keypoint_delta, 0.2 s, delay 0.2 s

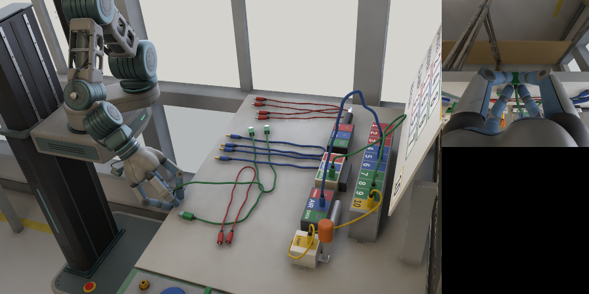R -215 764 842, 51 84 -21, 81 -39 43, 19, tips 0 -20 157, 21 0 157, 0 18 156, -18 0 156. Base. Camera 1634, -7 59 81, 99 12 0

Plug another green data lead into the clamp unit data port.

R497504501514493499505494495t500502499i495501498m500500500r500500500 B500500500
